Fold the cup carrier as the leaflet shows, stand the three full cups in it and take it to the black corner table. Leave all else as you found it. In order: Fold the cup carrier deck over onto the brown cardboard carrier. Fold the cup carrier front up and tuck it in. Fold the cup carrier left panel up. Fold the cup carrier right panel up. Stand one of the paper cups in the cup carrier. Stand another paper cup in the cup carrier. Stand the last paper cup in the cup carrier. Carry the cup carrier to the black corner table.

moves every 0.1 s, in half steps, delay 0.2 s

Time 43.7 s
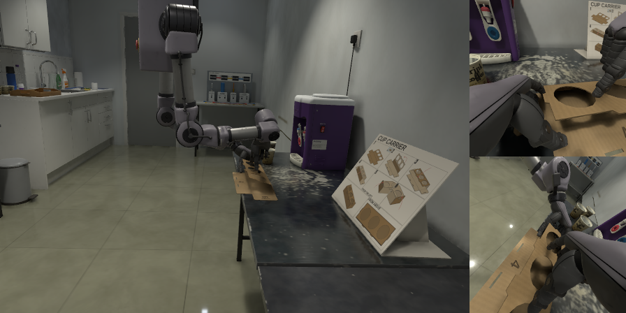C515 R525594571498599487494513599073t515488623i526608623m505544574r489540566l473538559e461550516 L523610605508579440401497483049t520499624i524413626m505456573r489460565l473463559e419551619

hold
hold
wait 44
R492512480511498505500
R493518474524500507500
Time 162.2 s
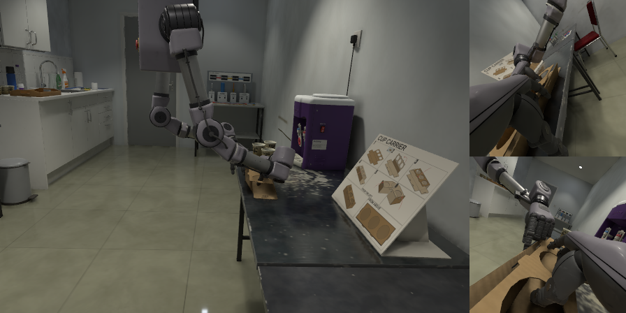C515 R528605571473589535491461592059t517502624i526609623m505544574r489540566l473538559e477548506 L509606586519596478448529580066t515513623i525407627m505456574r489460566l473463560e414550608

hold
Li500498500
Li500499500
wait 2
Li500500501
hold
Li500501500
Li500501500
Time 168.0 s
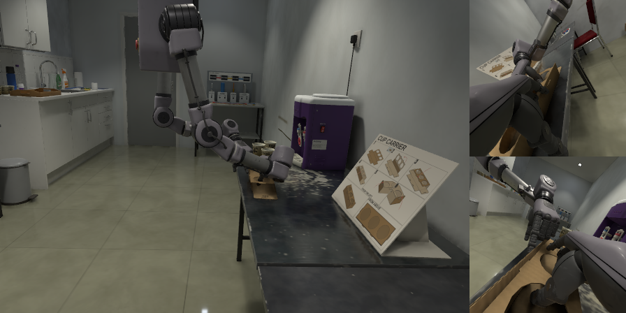C515 R529605571474590535493462592058t517502624i526607624m505544574r489540566l473538559e477548506 L512604586513597481447523581072t515512623i526394624m505456574r489460566l473463560e418551607

Li500494497
hold
Li500494497
hold
hold
Li500495497
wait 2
Ri500499500 Li501494497
Li501493497
hold
Ri501505498
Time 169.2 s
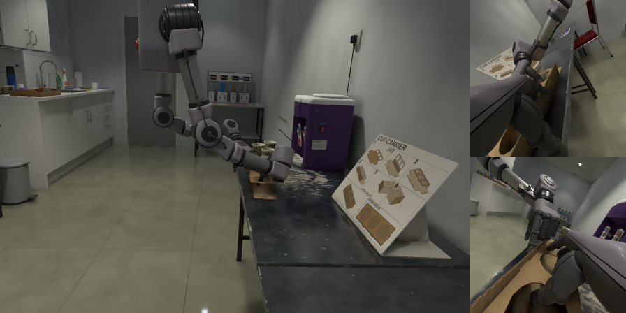C515 R529605571474590535492462592057t517502624i526604625m505544574r489540566l473538559e477548506 L512604586513597481447524581072t515512623i526395625m505456574r489460566l473463560e418551607

Li501493496
Ri501506498
Ri501506498
Ri501503499
Ri500498500
Ri500497501 Li501492496
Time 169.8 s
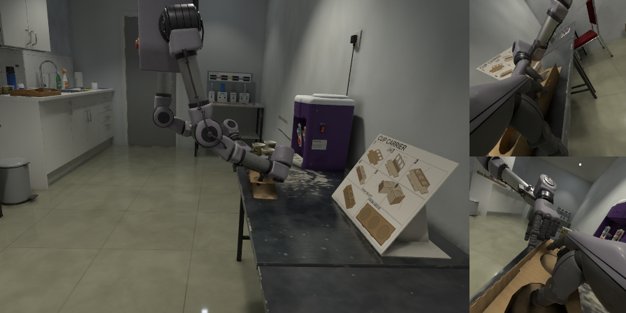C515 R529605571474590535492462592059t517502624i526608624m505544574r489540566l473538559e477548506 L512604586513597481447524581072t515512623i526394624m505456574r489460566l473463560e418551607

Ri500497501
Ri500497501 Li501492496
Ri500498501 Li501492496
Li501492496
Ri500494502 Li501492496
Ri500495501
Li501491496
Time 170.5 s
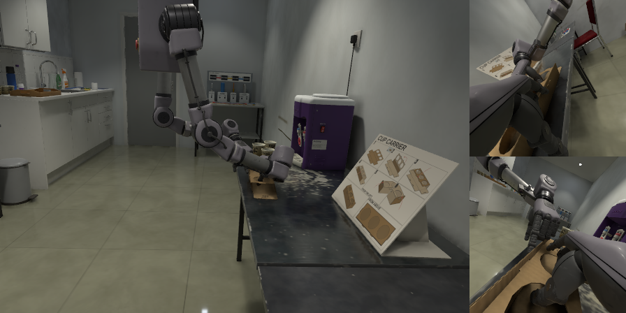C515 R529605571474590535492462592057t517502624i526604625m505544574r489540566l473538559e477548506 L512604586513597481447523581072t515512623i526394624m505456574r489460566l473463560e418551607

Ri500496501
Ri500494502
Li501492496
Li501492496
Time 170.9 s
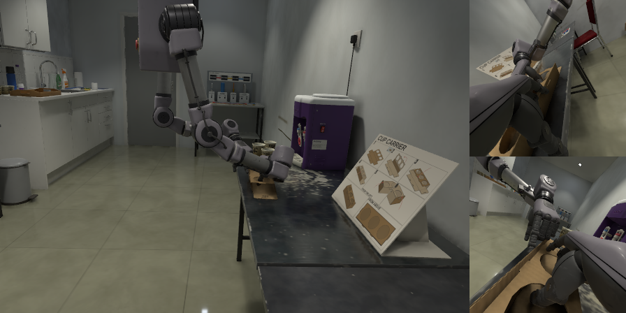C515 R529605571474590535492462592057t517501624i526603625m505544574r489540566l473538559e477548506 L512604586513597481447523581072t515512623i526394624m505456574r489460566l473463560e418551607

Ri501504498
Ri501507497
Ri501506498
Ri500498501 Li501492496
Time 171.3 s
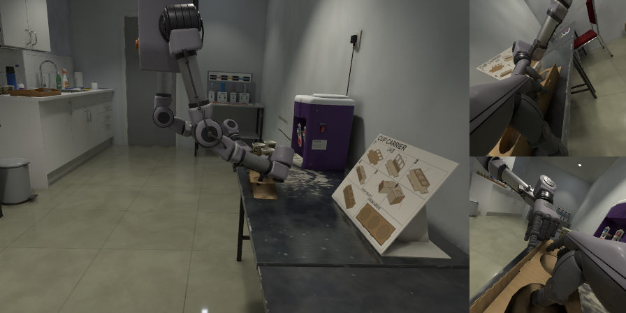C515 R529605571474590535493462592058t517502624i526605624m505544574r489540566l473538559e477548506 L512604586513597481447523581072t515512623i526394624m505456574r489460566l473463560e418551607

hold
Ri500497501
hold
Ri500498500
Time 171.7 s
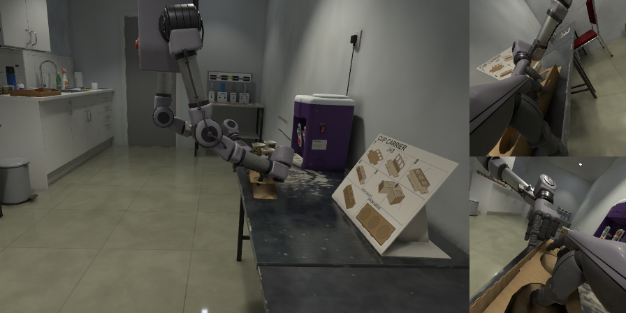C515 R529605571474590535492462592057t517502624i526605624m505544574r489540566l473538559e477548506 L512604586513597481447523581072t515512623i526394624m505456574r489460566l473463560e418551607

Ri500495502
hold
Ri500494502
hold
Ri500496501 Li501492496
Ri500495501 Li501492496
hold
Ri500494502
hold
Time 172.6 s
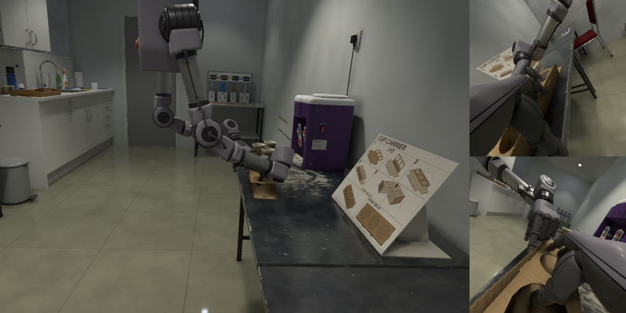C515 R529605571474590535493462592057t517501624i526602625m505544574r489540566l473538559e477548506 L512604586513597481447523581072t515512623i526394624m505456574r489460566l473463560e418551607

Li501492496
hold
Ri501505498 Li501492496
Ri501508497 Li501492496
Li501492496
hold
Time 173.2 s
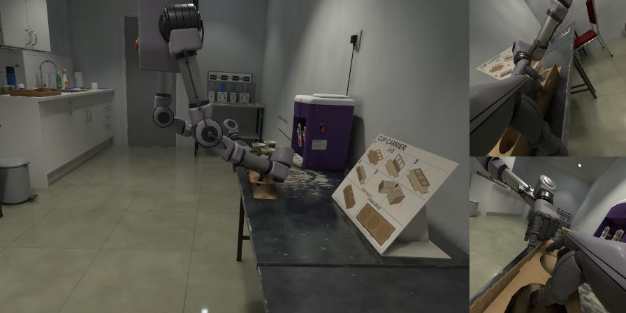C515 R529605571474590535493462592057t517501624i526602625m505544574r489540566l473538559e477548506 L512604586513597481447523581072t515512623i526394624m505456574r489460566l473463560e418551607

Ri500502499
Ri500499500 Li501492496
Li501492496
hold
Ri500503499 Li501492496
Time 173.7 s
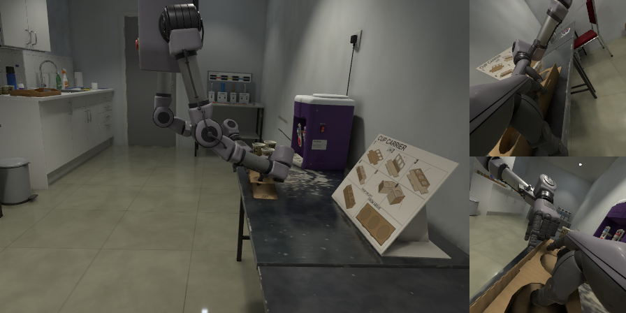C515 R529605571474590535492462592057t517502624i526604625m505544574r489540566l473538559e477548506 L512604586513597481447523581072t515512623i526394624m505456574r489460566l473463560e418551607

Ri501506498
hold
Ri501503499
Ri500498501
Ri500496501
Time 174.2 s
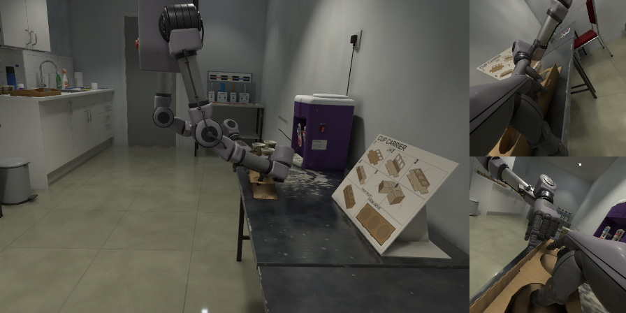C515 R529605571474590535492462592059t517502624i526609623m505544574r489540566l473538559e477548506 L512604586513597481447523581072t515512623i526394624m505456574r489460566l473463560e418551607

Ri500497501
hold
Ri500498501
Ri500498501
Ri500499500 Li501491495
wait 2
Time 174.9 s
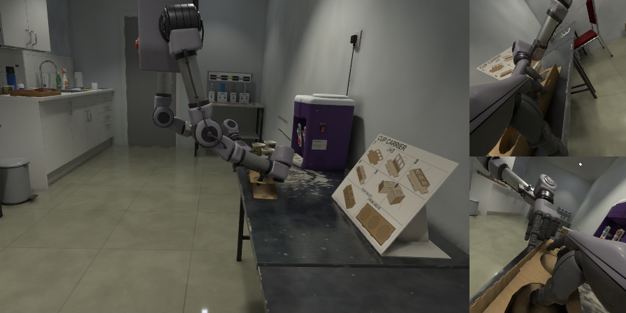C515 R529605571474590535492462592057t517502624i526605625m505544574r489540566l473538559e477548506 L512604586513597481447523581072t515512623i526394624m505456574r489460566l473463560e418551607

Ri500503499
Ri501505498
Ri501506498
Ri501506498
Ri501504498
R482524505i500499500 L496498502
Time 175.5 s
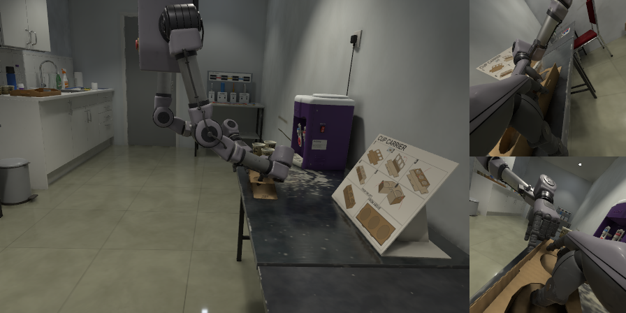C515 R529605571474590535492462592058t517502624i526605625m505544574r489540566l473538559e477548506 L512604586513597481447523581072t515512623i526394624m505456574r489460566l473463560e418551607

R486516503i500497501 L489496502
R491506503506502502500 L484492502500498500500i501492496
R496498502 L481484500501494503500
R500492500503500502500i500504499 L481478497501492503500i500502501
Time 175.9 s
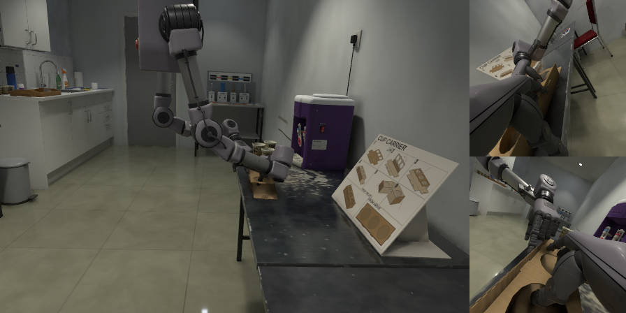C515 R528605571474590535493462592057t516502624i526604625m505544574r489540566l473538559e476549506 L511603586514597481447524581074t515512623i526390623m505456574r489460566l473463560e416551607

R504490498503500499500i501506498 L490474493499490502500i499505502
R506492499502500497500i500503499 L498474492500490500500
R503498499502498494500 L504476493500492500500
R504500498501498491500i500498501 L502484494
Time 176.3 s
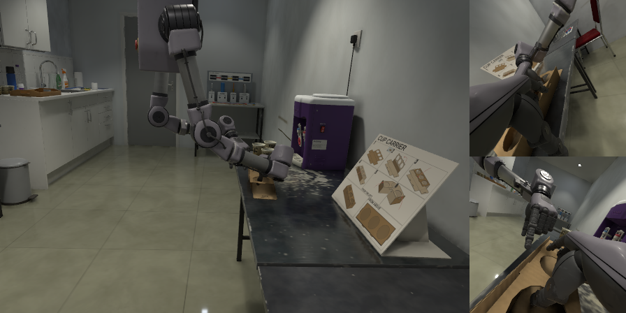C515 R528604571474590535493462592060t516500624i526606624m505544574r489540566l473538559e476549505 L508599585513597482442523579073t515512623i526392623m505456574r489460566l473463560e413550605

R504498498499498490500 L502492497500498500500i500501500
R504498498499498490500
R503498499 L500502500
R500502500
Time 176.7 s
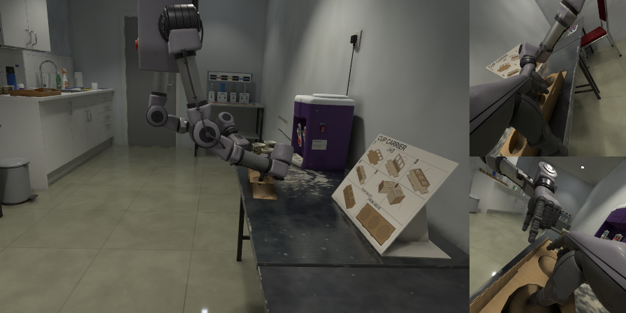C515 R529603571479591535489462592060t516500624i526606624m505544574r489540566l473538559e475549505 L508595584514597482439523576072t515512623i526395624m505456574r489460566l473463560e412550603

R500508500
R494514501
R489518502
R484520506
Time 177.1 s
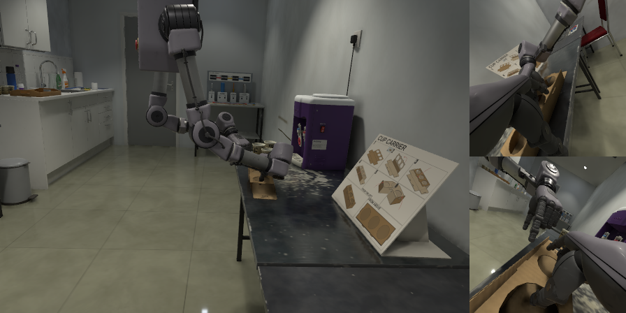C515 R529604570480592535488462592060t516500624i526606624m505544574r489540566l473538559e475549505 L508596584514597482439523576071t515512623i526395624m505456574r489460566l473463560e412550603

R482522505
R480526506500500500500
R481526504
Ri500499500
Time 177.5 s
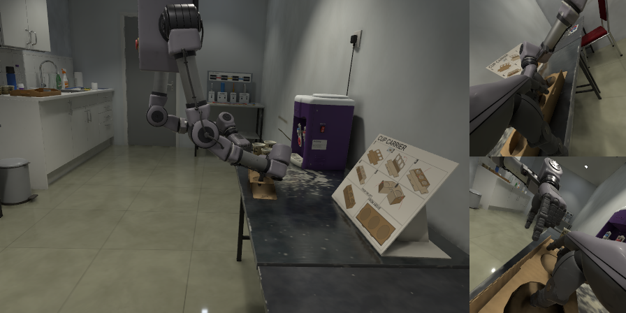C515 R528605571482592534488463592061t515499624i526606624m505544574r489540566l473538559e473549505 L509596584514597482439523576071t515512623i526395624m505456574r489460566l473463560e412550603

Ri500497501
Ri500496501
Ri500494502
hold
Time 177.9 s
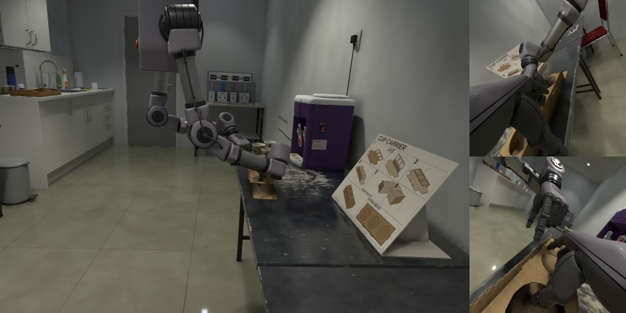C515 R528605571483593533487465593061t515500624i526607624m505544574r489540566l473538559e473549505 L509596584514597482439523576071t515512623i526395624m505456574r489460566l473463560e412550603

L494500501
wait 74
Rt500501500i501507497
Rt500501500
Rt500499500i501506497
Rt501499500i501506497
Ri500504498
Rt501499500i500502499
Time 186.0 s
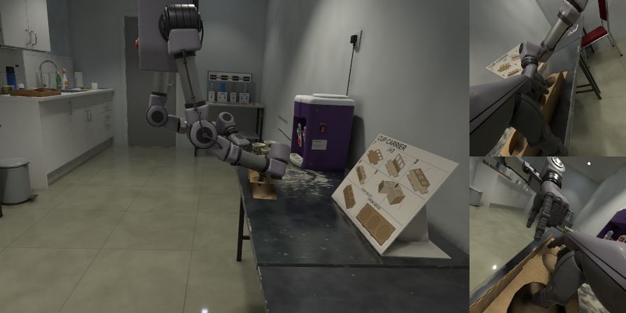C515 R528605571483593532487466593062t514501624i527612621m505544574r489540566l473538559e473549505 L509596584514597482439523576071t515512623i526395624m505456574r489460566l473463560e412550603

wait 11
R488516504
R492508502503500502500
R496502499502500501500
R499494497502500501500
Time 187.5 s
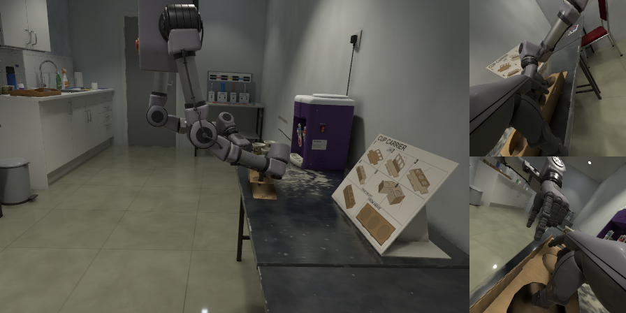C515 R528605571483593532487466593064t513500624i527615620m505544574r489540566l473538559e472549505 L509596584514597482439523576071t515512623i526395624m505456574r489460566l473463560e412550603

R502494494
R506496494 L502500497
R507500493500498500500i500499501 L509502497500496500500
R509500489499496502500 L517504497500494500500
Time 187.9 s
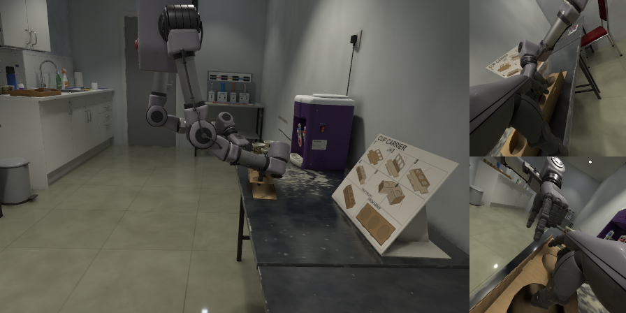C515 R528605570483593531487466593065t514500624i527615620m505544574r489540566l473538559e473550505 L508596584514597482439523576071t515512623i526395624m505456574r489460566l473463560e412550603

R509500489 L522510495500492500500
R507502493 L523514494500490500500
R499508497 L515518495
R496512499 L506520499
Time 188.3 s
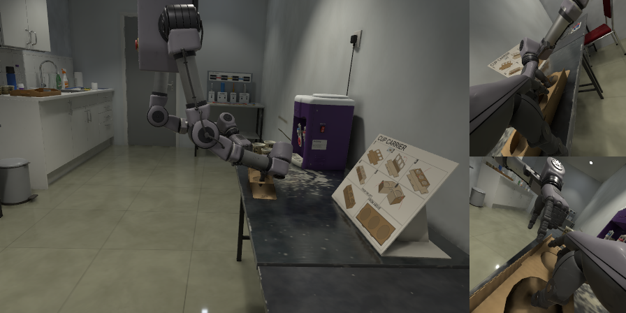C515 R529604568481593531486466593064t514500624i527614621m505544574r489540566l473538559e475549504 L511596584515597483437523574071t515512623i526395624m505456574r489460566l473463560e413550602

R493516503 L502520501
R489522505 L500516500
R484528506
R480532506 L496504502
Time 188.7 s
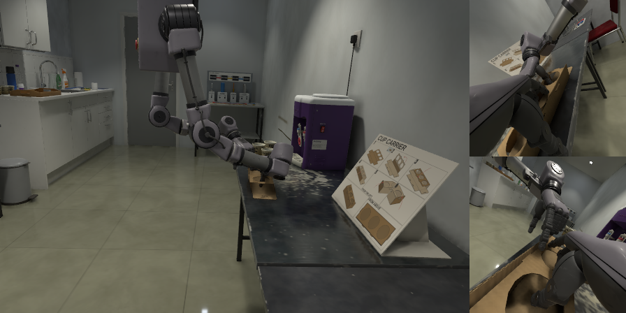C515 R529605568482593531486467593064t515499624i527614621m505544574r489540566l473538559e475549504 L514600583515597483434523572071t515512623i526395624m505456574r489460566l473463560e415550601

R480532506
hold
hold
Ri500500499
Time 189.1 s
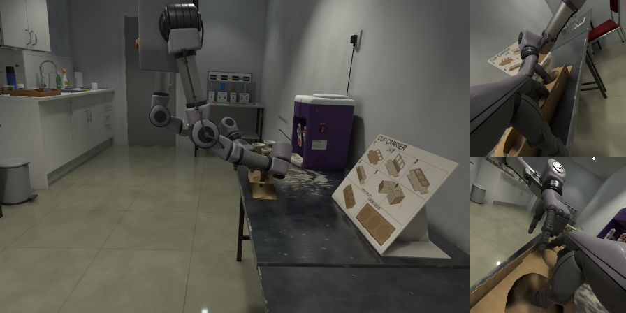C515 R529606568483594528486469594064t515500624i527615620m505544574r489540566l473538559e474549504 L514601583515597483435523572071t515512623i526395624m505456574r489460566l473463560e415550601

hold
Ri500502499 L495500504
Ri501506497
hold
Ri500497501
R482530505508498506500
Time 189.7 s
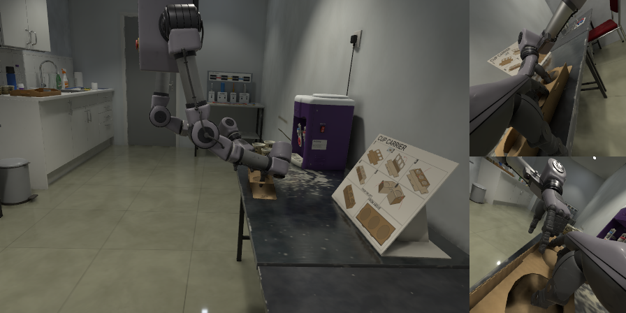C515 R529606568483595528486470594065t515500624i527618619m505544574r489540566l473538559e474549504 L514601583515597483434523572071t515512623i526395624m505456574r489460566l473463560e415550601

hold
Ri500495503 L495500504
hold
Ri499495503
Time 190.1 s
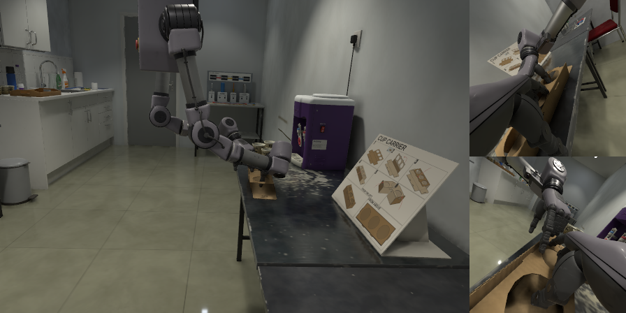C515 R529606568483595527485471594065t515500624i527616619m505544574r489540566l473538559e474549505 L514601583515597483434523572071t515512623i526395624m505456574r489460566l473463560e415550601

Ri499494503
Ri499493503
Ri499492503
hold
hold
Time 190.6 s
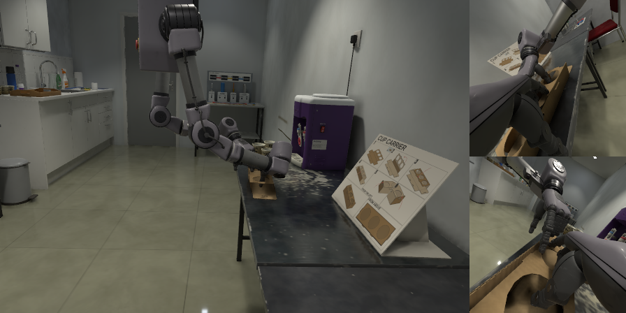C515 R529606568483595528485470594065t515500624i527615620m505544574r489540566l473538559e474549504 L514601583515597483434523572071t515512623i526395624m505456574r489460566l473463560e415550601

hold
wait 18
L489504502
L483506503
L479506503
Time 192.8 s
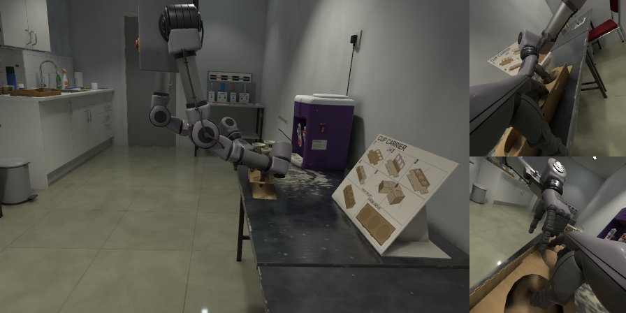C515 R529606568483595528485470594065t515499624i527614620m505544574r489540566l473538559e474549505 L514601583515597483434523572071t515512623i526395624m505456574r489460566l473463560e415550601

L482504502
L482504502
L480506501
L478506500i500502501
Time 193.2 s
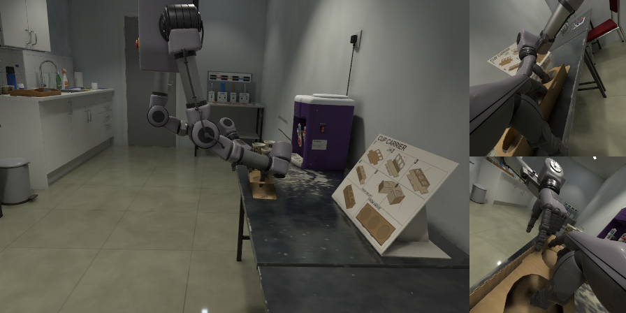C515 R529606568483595528485470594065t515499624i527614620m505544574r489540566l473538559e474549505 L512602583516597483434523572072t515512623i526394624m505456574r489460566l473463560e412550601

L476506501i500503501
Ri500501500 L482504502
Ri500499501 L483504503
L483502503i500499500
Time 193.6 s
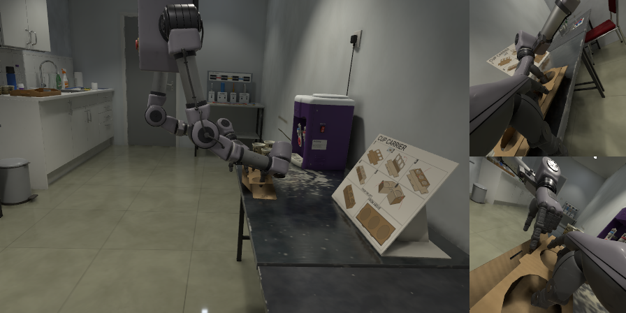C515 R529606568483595527485470594062t515500624i526610622m505544574r489540566l473538559e474549505 L508603583515597483434523572071t515512623i526396625m505456574r489460566l473463560e410549601

Ri500503499 L485502505
Ri501506497 L491502503
R482530505i501509496 L493502503
hold
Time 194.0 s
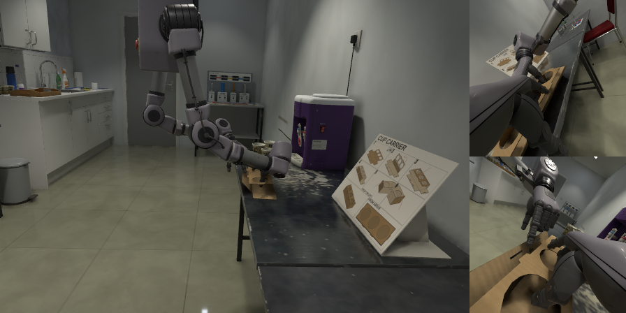C515 R529606568483595527485470594063t515500624i527613621m505544574r489540566l473538559e474549504 L507603583515597483435523572072t515512623i526395624m505456574r489460566l473463560e408549601

hold
hold
hold
hold
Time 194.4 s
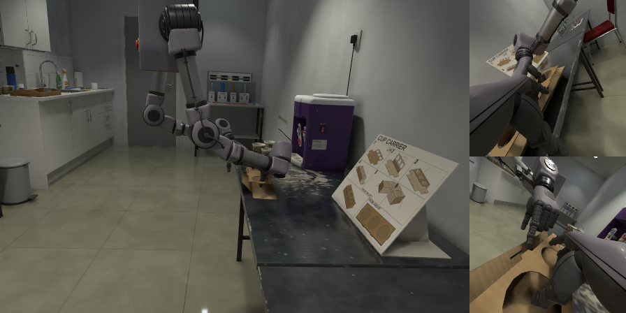C515 R529606568483595527485471594066t515500624i527620617m505544574r489540566l473538559e474549504 L507603583515597483434523572072t515512623i526395625m505456574r489460566l473463560e408549601

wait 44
L494496506500506500500
L494490508500514500500
L491486513500520500500
L486490514498522496500
L472504517495518489500
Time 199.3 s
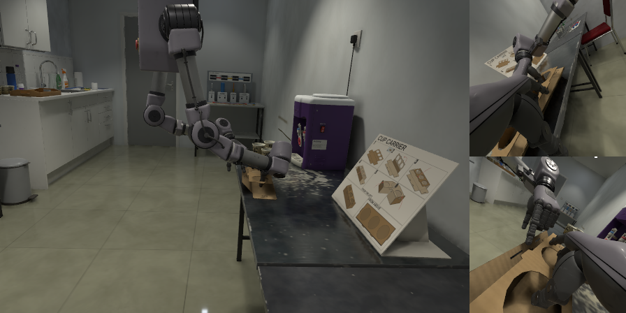C515 R529606568483595527485471594066t515500624i528620617m505544574r489540566l473538559e474549504 L506602584515597482439523576072t515512623i526395625m505456574r489460566l473463560e410550603

R482530505507500504500 L462520518492510483500
R481532507505500503500 L463536519490504479500
R481532507502500504500 L476546518489500476500
R483532508501500503500 L497542515492498483500
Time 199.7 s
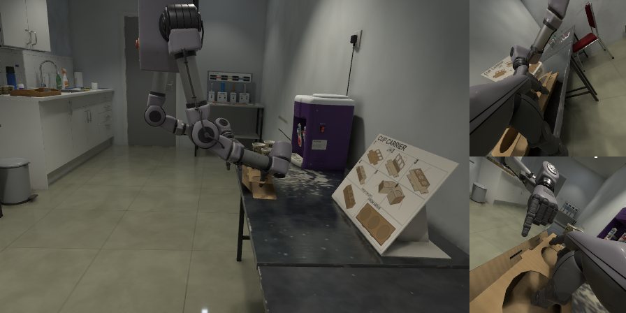C515 R529606568483595527485471595066t515500624i528620617m505544574r489540566l473538559e474549505 L503602586519596478449529581072t515512623i526395625m505456574r489460566l473463560e407549607

R483532508498500503500 L513534509495498489500
R483532508499500502500 L524518504499500497500
R484532506501500503500 L523504501503500502500
R483532503502500504500 L517492499504500508500
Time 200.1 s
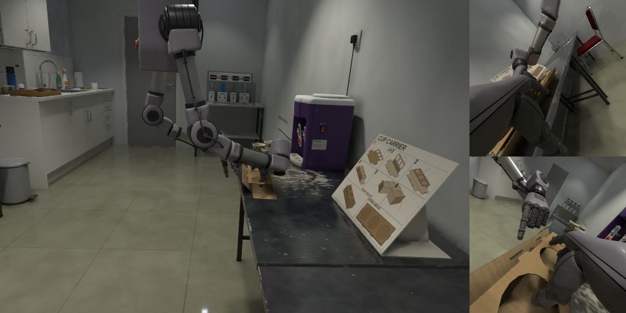C515 R529607569485597520486478596067t514500624i528620617m505544574r489540566l473538559e473549506 L503610588532590471453541578072t515512623i526395625m505456574r489460566l473463560e408550609

L509488497505500511500
R484530502507500504500 L502490497
hold
hold
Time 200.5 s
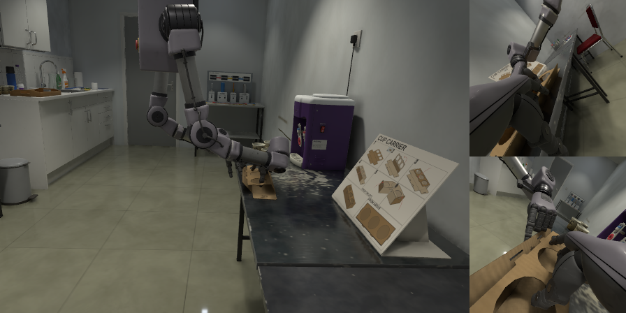C515 R529607569486598517486481597068t514499624i528620617m505544574r489540566l473538559e472549506 L507609588528592474452537580072t515512623i526395625m505456574r489460566l473463560e411550609

hold
hold
hold
L497502501
Li500498499
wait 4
Li500497499
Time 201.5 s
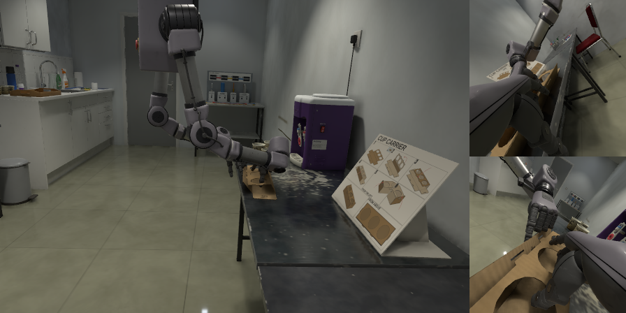C515 R529607569486598517486481597068t514499624i528620617m505544574r489540566l473538559e472549507 L507609588527593474452536580071t515512623i526396625m505456574r489460566l473463560e411550609

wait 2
Li500498499
Li500499499
Li500501500
Li500501500
Li500502501
Li499504501
Li499505501
Li499505501
Li499504501
Li499504501
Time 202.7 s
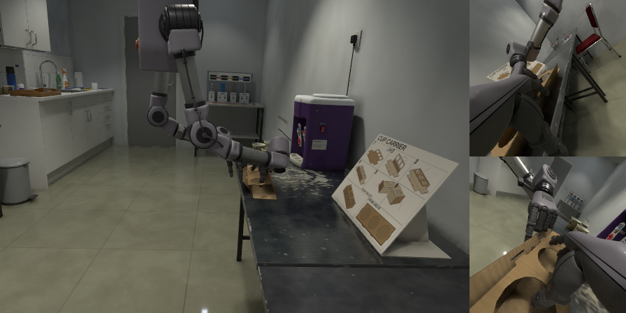C515 R529607569486598517486481597068t514499624i528620617m505544574r489540566l473538559e472549507 L507609587527593474452536580068t515512623i525402626m505456574r489460566l473463560e411550609

hold
Li500496500
Li501491498
Li501490498
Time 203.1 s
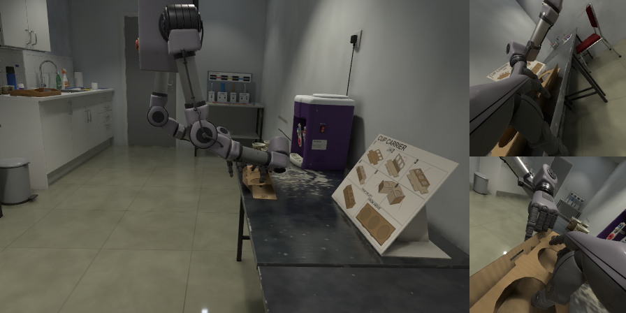C515 R529607569486598517486481597068t514499624i528620617m505544574r489540566l473538559e472549507 L507609587527593474452536580067t515513623i525405627m505456574r489460566l473463560e411550609

Li501493498
hold
hold
Li500497499
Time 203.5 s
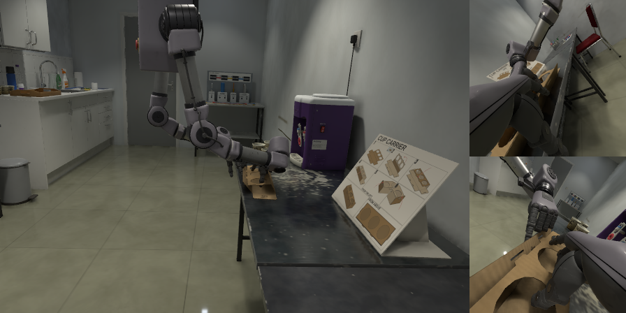C515 R529607569486598517486481597068t514499624i528620617m505544574r489540566l473538559e472549507 L507609588527593474452536580071t515513623i526396625m505456574r489460566l473463560e411550609

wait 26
R484530502507500504500 Li500499499
L497500501i500499500
R484530502505500503500 L497498501501500503500
L500494500502500504500
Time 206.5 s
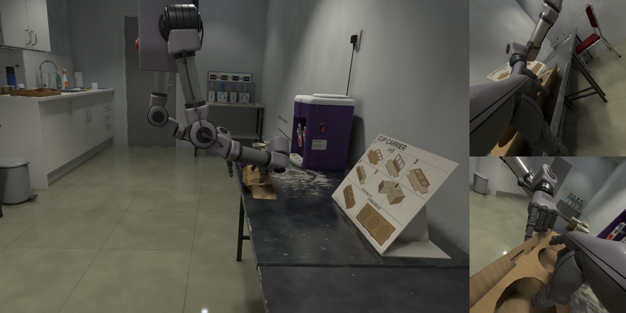C515 R529607569486598517486481597068t514499624i528620617m505544574r489540566l473538559e472549507 L507609588527593474452536580071t515512623i526395625m505456574r489460566l473463560e411550609

L503492499503500507500
R486530500507502504500 L507488497503498509500
R487530501507504504500 L507486497505498511500i500496498
L508486496505498511500
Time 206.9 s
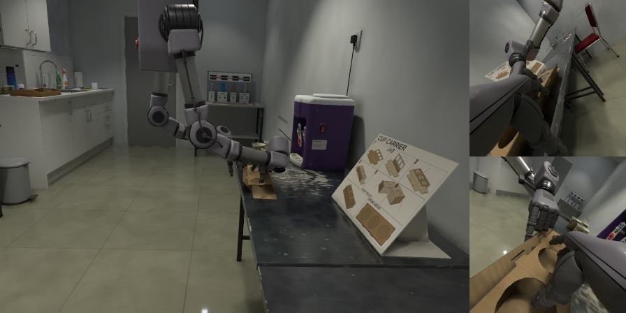C515 R529607569487598516486482597068t514499624i528621617m505544574r489540566l473538559e472549507 L507608587524594476451534580071t515512623i526397625m505456574r489460566l473463560e412550609

R486530500504504505500 L509488497503498509500i501494497
L511488498503498509500i501492497
R486530500505502503500 L509488497503498507500i501493498
R486530500505502503500 L509488497503498507500i500495499
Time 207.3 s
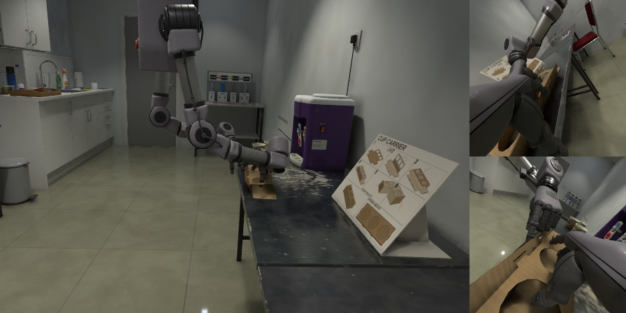C515 R529607569487598518489481598069t514499624i528622616m505544574r489540566l473538559e472550506 L509606587518596479448528581069t515512623i525400625m505456574r489460566l473463560e414551608

R486530500505502503500 L509490497i500497499
L510492499501498503500i500498499
Li500498499
Li500498500
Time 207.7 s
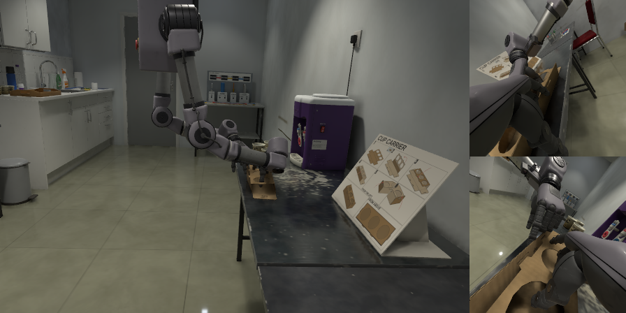C515 R530607569487597519491480598070t514498624i528623615m505544574r489540566l473538559e471550506 L510604586514597481447524582069t515512623i525400625m505456574r489460566l473463560e417551607

Li500499500
Li500500501
hold
Li500501500
Li500501500
